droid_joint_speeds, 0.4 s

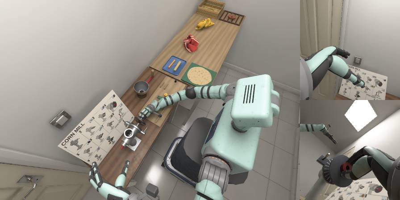R joints 52 14 -58 62 -2 66 28, 472 134 172, 3 100 0, 8 -1 100, 24, tips 12 13 104, 15 50 105, 3 50 105. L joints -13 87 72 114 116 -81 100, 370 419 515, 61 -61 -50, -77 -60 -22, 81, tips 13 10 103, 18 -89 104, 3 -89 105. Torso joints 294. Base. Camera 244 391 982, 27 -43 -86, -85 -53 0

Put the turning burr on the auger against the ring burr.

[-0.01, -0.02, 0.01, 0.03, 0.02, -0.03, 0.00, 0.89, 0.000, 0.000, 0.000, 0.000, 0.003, 0.004, 0.000, 0.000, 0.000, 0.00, 0.00, 0.00, 0.00, 0.00, 0.00, 0.00, 0.00, 0.000, 0.000, 0.000, 0.000, 0.000, 0.000, 0.000, 0.000, 0.000, 0.000, 0.000, 0.000, 0.000]
